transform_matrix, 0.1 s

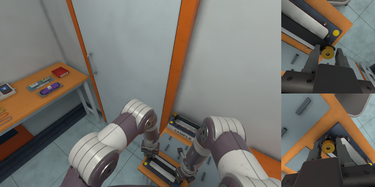R 254 -204 69, -1 0 -100, -42 91 1, 38. L 367 -33 68, 0 0 -100, 13 99 0, 39. Base. Camera 24 2 899, 72 4 -69, 5 -100 0
right matrix: -0.907 -0.420 -0.014 0.254 -0.420 0.907 0.001 -0.204 0.012 0.007 -1.000 0.069; gripper: 0.038
left matrix: -0.992 0.129 -0.003 0.367 0.129 0.992 0.000 -0.033 0.003 0.000 -1.000 0.068; gripper: 0.039
base: 0.000 0.000 0.000

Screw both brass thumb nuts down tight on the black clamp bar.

right matrix: -0.603 -0.798 -0.012 0.253 -0.798 0.603 0.005 -0.204 0.003 0.013 -1.000 0.068; gripper: 0.040
left matrix: -0.936 -0.353 0.005 0.367 -0.353 0.936 0.002 -0.032 -0.005 0.000 -1.000 0.068; gripper: 0.043
